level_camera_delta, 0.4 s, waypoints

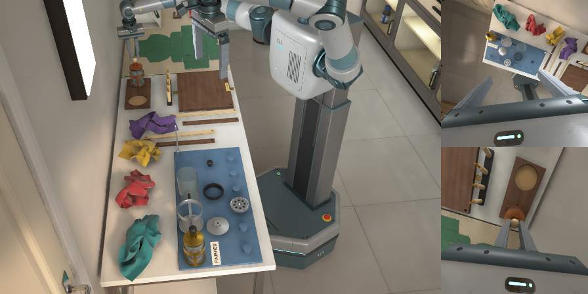R -457 1192 2035, -1 100 0, -96 -1 -29, 24. L -37 730 1196, 0 100 0, -56 0 83, 128. Base. Camera 1377, -1 67 74, 100 1 0

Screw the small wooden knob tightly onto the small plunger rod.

R501514500500554499476 L498500501 B500500500
